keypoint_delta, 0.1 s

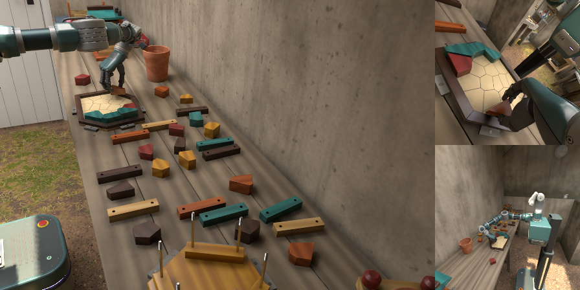R -380 569 1326, 0 100 -1, -67 -1 -75, 30, tips 15 21 124, 25 65 126, 6 67 126, -10 43 56, -22 42 51. Base. Camera 625, 3 52 85, 100 -5 0

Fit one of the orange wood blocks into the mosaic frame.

R500503500491501488511501510t500512498i499496499m500493498r500500500l500500500 B500500500
